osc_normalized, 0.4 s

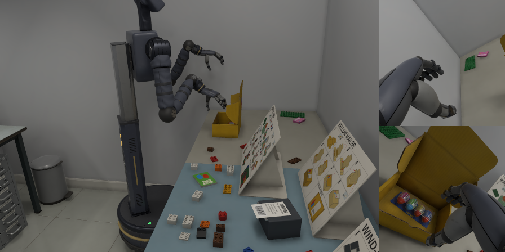R 400 -176 159, 17 -12 -98, 81 -55 21, 87, tips 15 -4 124, 22 98 125, 4 97 125, -12 98 122, -27 97 106. L 508 71 362, 38 -10 -92, -89 24 -39, 72, tips 15 -4 125, 21 -91 125, 4 -91 125, -13 -91 122, -27 -93 108. Base. Camera -299 -1826 726, 28 89 -36, 95 -32 -5

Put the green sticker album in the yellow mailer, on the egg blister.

[-0.100, 0.006, 0.059, 0.001, -0.008, 0.041, -0.89, 0.000, 0.000, 0.000, 0.000, 0.000, 0.000, 0.000, 0.000, 0.000, 0.000, 0.000, 0.000, 0.000, 0.000, 0.000, 0.000, 0.000, 0.000, 0.000, 0.000, 0.000, -0.51, 0.000, 0.000, 0.000, 0.000, 0.000, 0.000, 0.000, 0.000, 0.000, 0.000, 0.000, 0.000, 0.000, 0.000, 0.000, 0.000, 0.000, 0.000]
